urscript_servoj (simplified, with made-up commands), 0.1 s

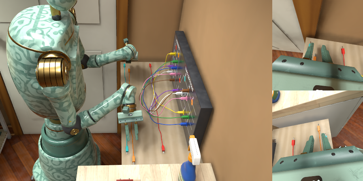R joints 8 -2 -18 117 21 -162 -26, 367 -288 78, 6 -69 -72, -100 -3 -6, 27. L joints 14 6 -13 111 17 -148 -44, 412 350 79, 10 72 -68, 99 -13 0, 27. Torso joints 328. Base. Camera 257 -1037 1026, 11 74 -66, 99 -12 4
right: servoj([0.1426, -0.0356, -0.3064, 2.0429, 0.3599, -2.8296, -0.4475])
right: rq_move(193)
left: servoj([0.2373, 0.1067, -0.2197, 1.9417, 0.2974, -2.5896, -0.7723])
left: rq_move(193)
set_torso([0.328])
set_base([0.000, 0.000, 0.0000])

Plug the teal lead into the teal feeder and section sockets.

right: servoj([0.1077, -0.0749, -0.2568, 1.9957, 0.3229, -2.8371, -0.4055])
left: servoj([0.1847, 0.1131, -0.1779, 1.9407, 0.2955, -2.5611, -0.7450])
set_base([0.000, 0.000, -0.0001])
